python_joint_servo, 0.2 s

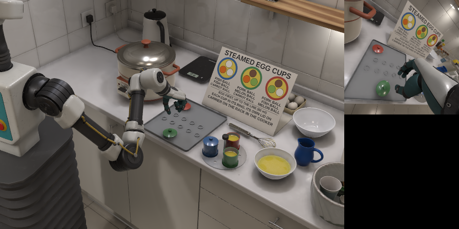R joints 13 37 120 16 -99 43, 450 -409 134, 1 1 -100, 84 -54 1, 28, tips 15 26 124, 24 69 125, 6 68 125, -10 40 66, -21 39 60. Torso joints 407. Base. Camera -952 -1046 1236, 73 34 -59, 42 -91 0
arm.servo_j([0.227, 0.644, 2.090, 0.279, -1.733, 0.746])
arm.gripper.move(0.028)
arm.move_thumb(0.015, 0.026, 0.124)
arm.move_index(0.024, 0.069, 0.125)
arm.move_middle(0.006, 0.068, 0.125)
arm.move_ring(-0.010, 0.040, 0.066)
arm.move_little(-0.021, 0.039, 0.060)
torso.move(0.407)
base.move(0.000, 0.000, 0.000)

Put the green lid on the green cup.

arm.servo_j([0.200, 0.512, 2.067, 0.112, -1.736, 0.735])
arm.move_ring(-0.010, 0.040, 0.065)
arm.move_little(-0.021, 0.039, 0.059)
